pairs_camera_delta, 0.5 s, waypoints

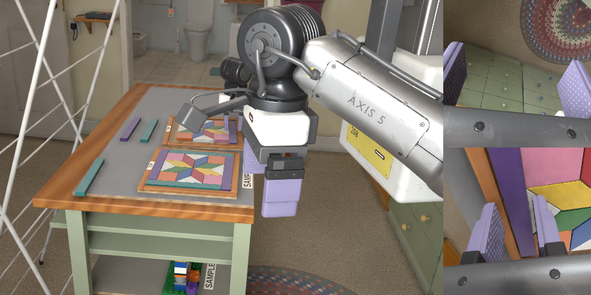R 36 -70 1402, -5 91 41, -100 -4 -3, 32. L 56 44 549, -4 91 41, -16 -41 90, 94. Base. Camera 1419, 5 -91 -41

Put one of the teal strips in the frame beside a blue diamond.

R: position x=-137 y=+24 z=-116 rotation rx=+0.0 ry=+0.5 rz=+0.1 | L: position x=+0 y=+0 z=+0 | base forward=+0 left=+0 turn_left=+0.0
